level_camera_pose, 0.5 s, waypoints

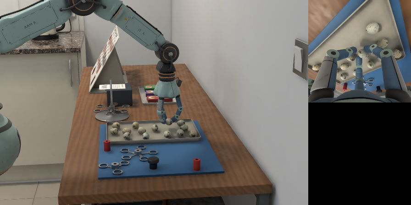R 42 582 1649, 0 100 0, 49 0 -87, 22, tips 0 -16 145, 19 9 146, -18 8 146. Base. Camera 637, 0 30 95, 100 1 0
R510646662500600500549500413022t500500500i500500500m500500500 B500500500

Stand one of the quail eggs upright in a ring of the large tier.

R495633660490597480584498445007i495499498m505499498
